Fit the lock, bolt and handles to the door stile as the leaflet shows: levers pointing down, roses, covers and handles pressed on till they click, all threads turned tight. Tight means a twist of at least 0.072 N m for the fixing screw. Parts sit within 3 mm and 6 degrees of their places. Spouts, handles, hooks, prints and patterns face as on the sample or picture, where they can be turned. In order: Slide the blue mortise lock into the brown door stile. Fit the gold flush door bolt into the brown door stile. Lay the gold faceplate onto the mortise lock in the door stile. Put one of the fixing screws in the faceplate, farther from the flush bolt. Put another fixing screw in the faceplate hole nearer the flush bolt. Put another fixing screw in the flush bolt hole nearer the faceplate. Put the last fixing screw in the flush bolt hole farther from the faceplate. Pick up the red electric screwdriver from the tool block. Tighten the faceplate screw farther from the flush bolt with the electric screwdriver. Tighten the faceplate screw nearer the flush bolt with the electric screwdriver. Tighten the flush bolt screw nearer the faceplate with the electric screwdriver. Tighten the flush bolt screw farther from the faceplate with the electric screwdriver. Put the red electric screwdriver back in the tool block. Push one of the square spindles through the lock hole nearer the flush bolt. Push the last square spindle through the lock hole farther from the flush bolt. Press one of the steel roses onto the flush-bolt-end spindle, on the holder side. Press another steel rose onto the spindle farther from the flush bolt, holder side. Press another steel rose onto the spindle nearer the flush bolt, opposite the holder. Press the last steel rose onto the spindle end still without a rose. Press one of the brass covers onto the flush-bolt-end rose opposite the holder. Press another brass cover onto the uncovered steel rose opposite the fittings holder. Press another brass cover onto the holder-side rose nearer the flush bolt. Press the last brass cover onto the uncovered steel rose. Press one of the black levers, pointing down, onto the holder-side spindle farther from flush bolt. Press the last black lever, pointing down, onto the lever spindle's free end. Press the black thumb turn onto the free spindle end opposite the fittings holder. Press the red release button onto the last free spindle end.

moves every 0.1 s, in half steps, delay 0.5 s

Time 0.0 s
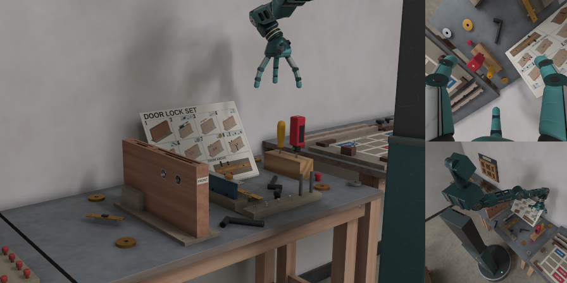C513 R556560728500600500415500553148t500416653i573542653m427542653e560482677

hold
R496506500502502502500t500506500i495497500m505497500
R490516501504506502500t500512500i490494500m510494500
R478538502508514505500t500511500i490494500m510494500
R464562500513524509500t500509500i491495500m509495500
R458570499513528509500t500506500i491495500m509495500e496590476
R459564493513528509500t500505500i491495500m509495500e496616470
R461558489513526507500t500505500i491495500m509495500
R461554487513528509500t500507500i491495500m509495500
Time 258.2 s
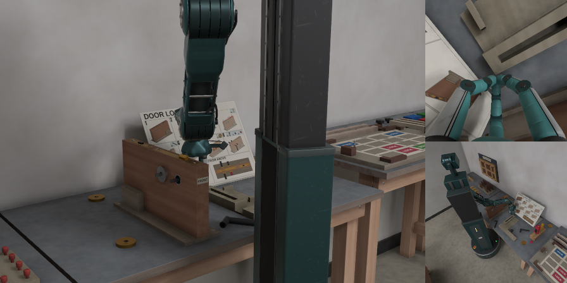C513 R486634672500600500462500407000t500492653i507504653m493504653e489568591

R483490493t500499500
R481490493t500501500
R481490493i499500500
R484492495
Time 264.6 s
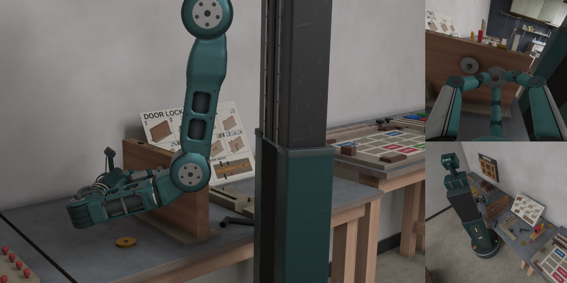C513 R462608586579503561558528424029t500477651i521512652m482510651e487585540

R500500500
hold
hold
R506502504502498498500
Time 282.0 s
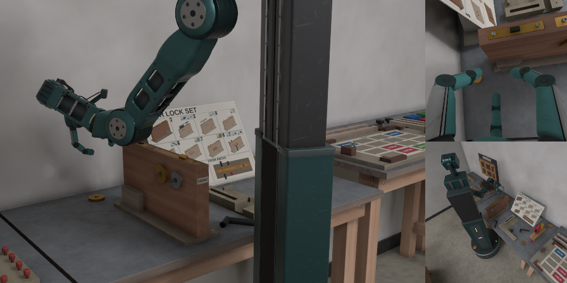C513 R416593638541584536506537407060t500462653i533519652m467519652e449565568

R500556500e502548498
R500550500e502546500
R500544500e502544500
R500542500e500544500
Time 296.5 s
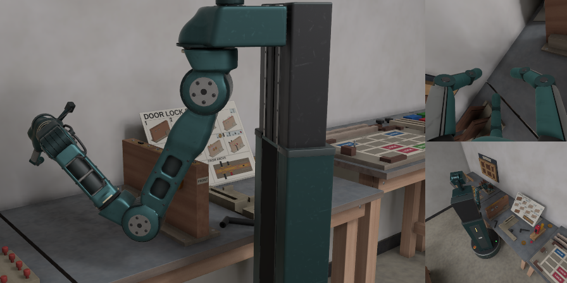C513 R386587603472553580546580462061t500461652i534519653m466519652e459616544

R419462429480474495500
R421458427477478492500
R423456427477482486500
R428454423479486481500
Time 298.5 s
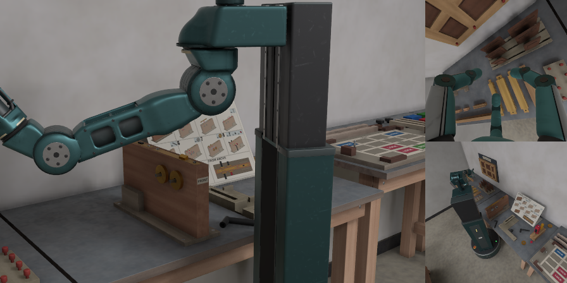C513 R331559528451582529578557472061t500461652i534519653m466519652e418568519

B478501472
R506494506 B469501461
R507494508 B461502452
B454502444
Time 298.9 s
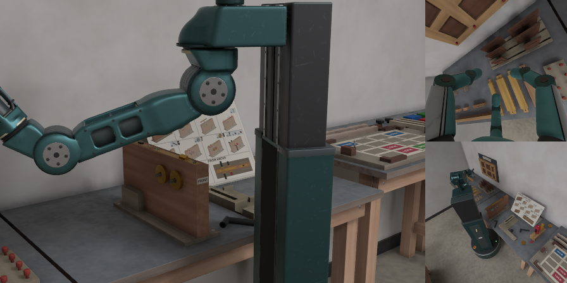C513 R331559528451582528578556473061t500461652i534519653m466519652e418568519

B448503435
R502500500 B442504428
R504498502 B437504422
B434505420
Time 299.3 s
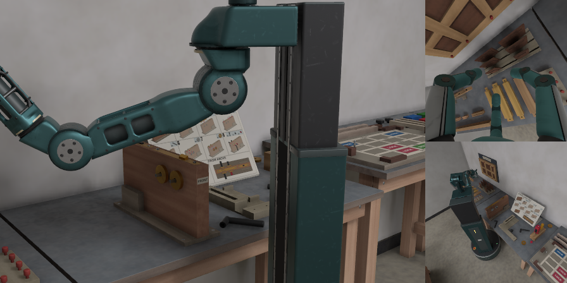C513 R340559546453582532576556466061t500461652i534519653m466519652e424568527

B433505418
R500498498500502500500 B433505416
R498500498 B434505419
B435505420
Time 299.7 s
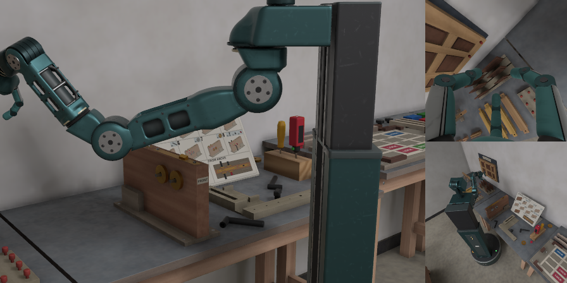C513 R365559583460582541568556452061t500461652i534519653m466519652e443568547

B438505424
B443504430
B449504438
R496502496 B455503446
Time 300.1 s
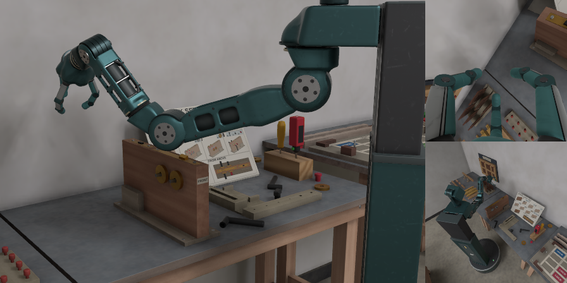C513 R406559620471582549554556437061t500461652i534519653m466519652e473568567

B463502456
R494502498 B471502467
B480501476
R494502500 B489501487
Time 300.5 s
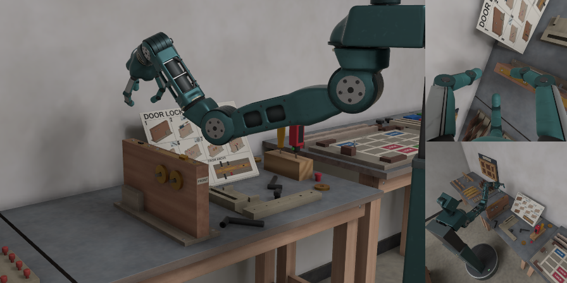C513 R450558645482582554539556427061t500461652i534519653m466519652e505568579

R494502498500498500500 B499501494
B508501489
B517501477
R498504506 B525500463
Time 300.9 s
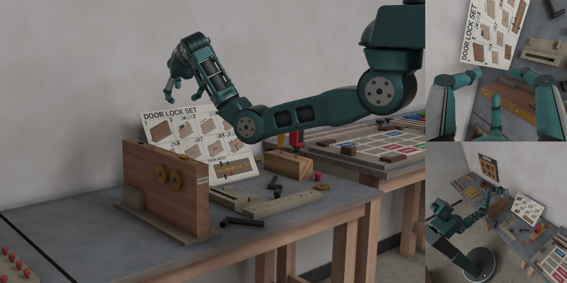C513 R477558654489582556530556423061t500461652i534519653m466519652e526568582

B533499451
R503502508500502500500 B541498441
B548498434
B554497426
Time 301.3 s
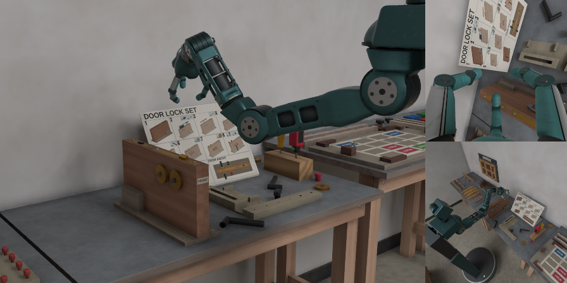C513 R479558656490582556529556423061t500461652i534519653m466519652e528568583

B558496420
R502502504 B562495414
B565494412
B567494412
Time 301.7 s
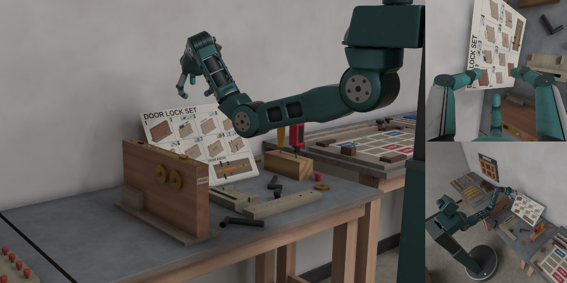C513 R486558682497582557518557420061t500461652i534519653m466519652e525568600

B567493413
B566494415
B563494419
B561494424
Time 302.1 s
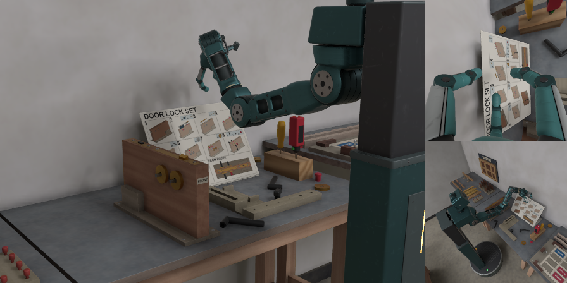C513 R505558721510582556500557418061t500461652i534519653m466519652e526568632

B556495430
B550495439
B543496448
R500496494 B537497457
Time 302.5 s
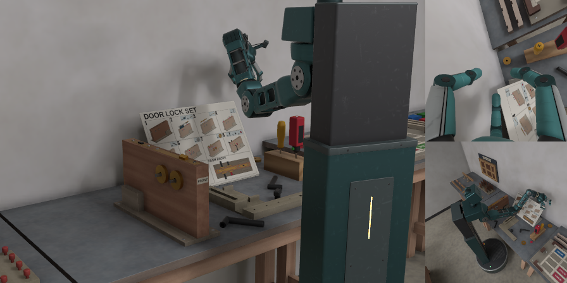C513 R537559760523582552480556420061t500461652i534519653m466519652e535568668

R498496494 B529497469
R496498496 B520498478
B511498488
R496496496
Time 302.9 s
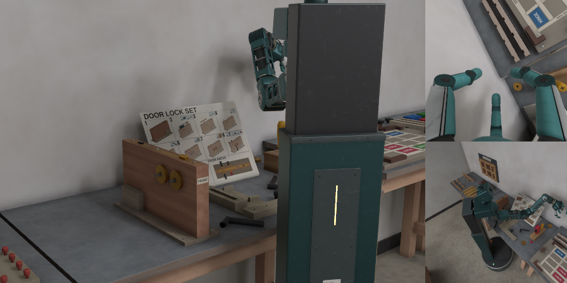C513 R570559786533582546464556425061t500461652i534519653m466519652e550568697

hold
hold
hold
hold
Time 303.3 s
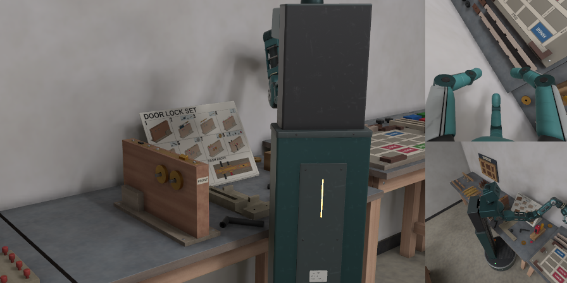C513 R585559796537582543458556429061t500461652i534519653m466519652e559568711

hold
hold
hold
hold
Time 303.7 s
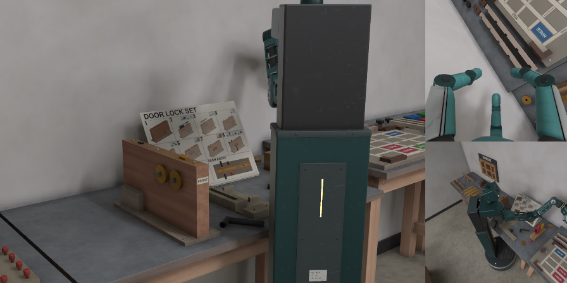C513 R584558795537582543458557429061t500461652i534519653m466519652e559568712

hold
R494510498498498502500 B500500500
R486520497494496502500
R472540494488494505500
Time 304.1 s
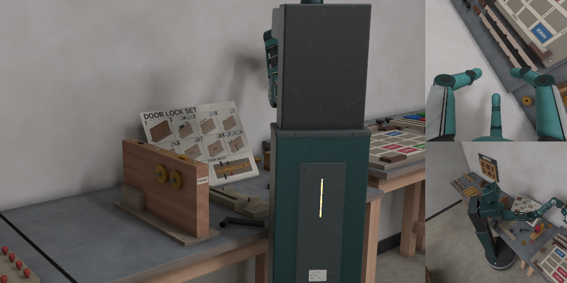C513 R585558795537582543458557429061t500461652i534519653m466519652e559568712

R459558493484492507500
R447578494481488509500
R443588492477486510500
R441594490475484512500
R441594490477484514500
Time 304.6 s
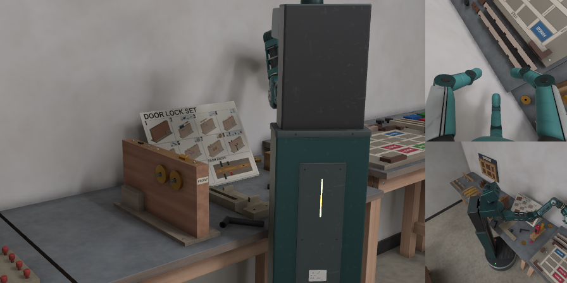C513 R584560795536583542458555428061t500461652i534519653m466519652e559569711

R441594488479482513500
R443594486481482513500
R445592484481482513500
R445592482481482513500
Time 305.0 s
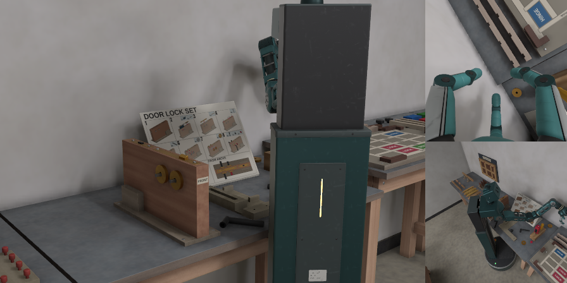C513 R574575793528590533461542418061t500461652i534519653m466519652e556573709

R442592480483480513500
R442590480483480513500
R449586483481480511500
R457578487483482509500
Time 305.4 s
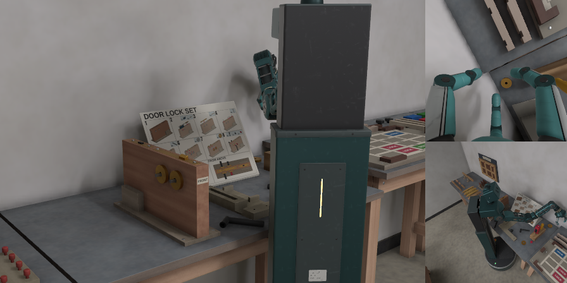C513 R562595791517596521469525408061t500461652i534519653m466519652e554578706

R470560494488488507500
R484540497494494504500
R494520500498498502500
R498512500
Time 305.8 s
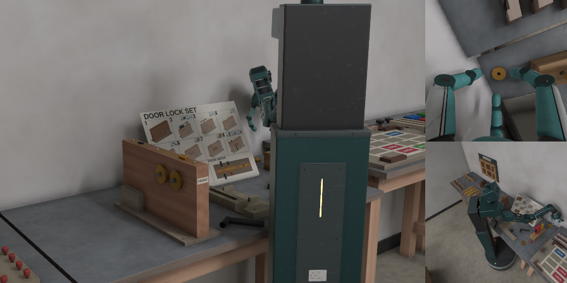C513 R549614786506599510480511403061t500461652i534519653m466519652e553584703

hold
R500502500
hold
hold
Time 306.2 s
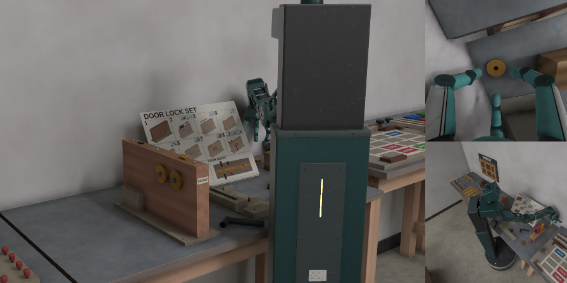C513 R543627784500600500489501401061t500461652i534519653m466519652e552584703

hold
R500510500
R500522500
R502538500498498500500
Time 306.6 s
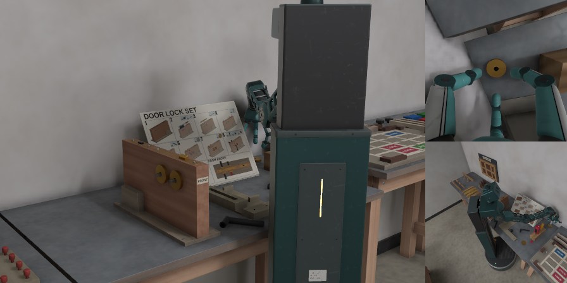C513 R542629784500600500489500401061t500461652i534519653m466519652e552584703

R502548500
R502546500
R500536498t500502500i497498500m502499500
R500524500t500504500i495497500m504498500
R500518500t500504500
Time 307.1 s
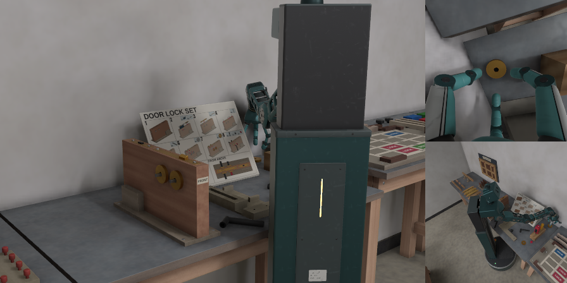C513 R542631784500600500489500401061t500461652i534519653m466519652e552585703

R500510502t500504500i495497500m504498500
R500506500t500504500i495497500m504498500
Rt500504500m504498500
Rt500504500i495497500m504498500
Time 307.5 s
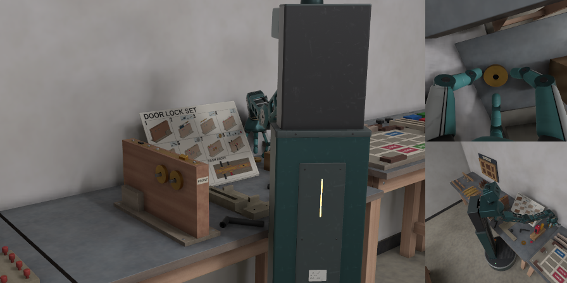C513 R543640784500600499490499400060t500462652i533519653m467519652e552585702

Rt500504500i499500500m504498500
Rt500499500i499499499m501500500
Rt500504499i492496497m506497498
hold
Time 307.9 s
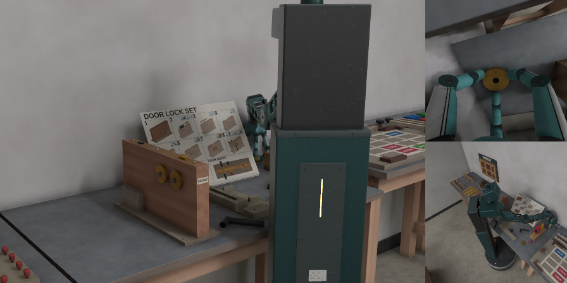C513 R543642784500600499490499401048t500467652i527516653m471517652e552586702

Rt500505499i493496498m506496498
R500502500t500504499i493496497m506497498
Rt500504499i491495497m507496498
Rt500504498i490494496m508495497
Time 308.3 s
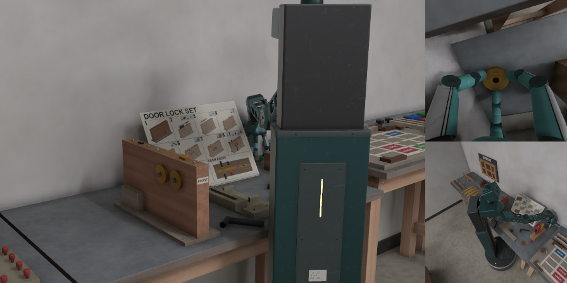C513 R543642784500600500490500401042t500470652i525514652m474515652e552586702

R500500500t500505498i489494495m509495496
R500490500t500506498i488493495m511494496
R500476500i487493494m512493495
R500454496506498504500t500508497i486492493
R501436488513498507500i485491493m514492494
R504420474519496511500t500509496i484491492
R507406463523492512500
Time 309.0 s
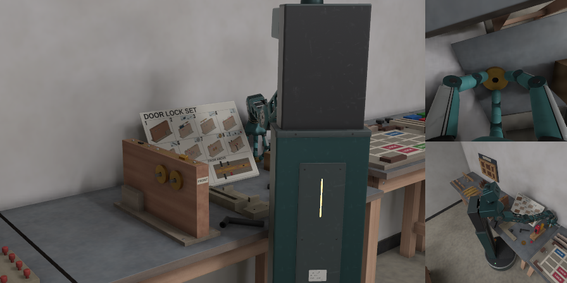C513 R543642784500600500490500401037t500474651i523513652m476514652e552586702

R507398455521490515500m515492494
R507394449517490515500
R508394447511488517500
R512396445507486520500
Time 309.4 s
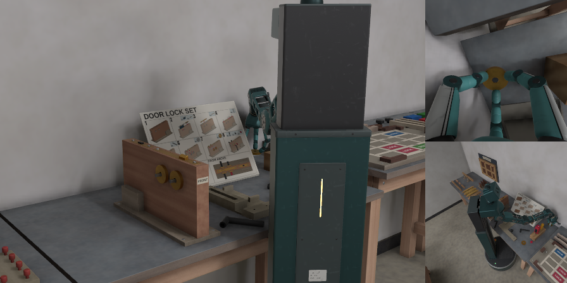C513 R543632783497600506491505401037t500474651i523513652m476514652e553589700

R516398441504484524500
R520404434500484528500
R529414426496484532500
R534426417492482535500
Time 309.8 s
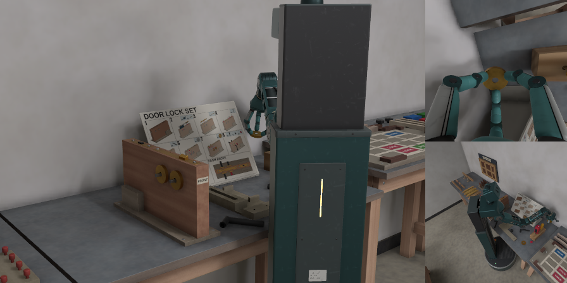C513 R544611774486597520496519402037t500474651i523513652m476514652e557598693

R542446407491482537500
R543464397487484539500
R541482391485486539500
R534494387483486537500
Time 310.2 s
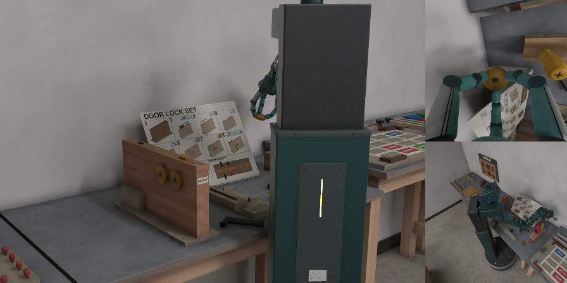C513 R546591761467592520503523403037t500474651i523513652m476514652e564597695

R526506386483488537500
R518510384481490537500
R508514385481490537500
R498516386478490536500
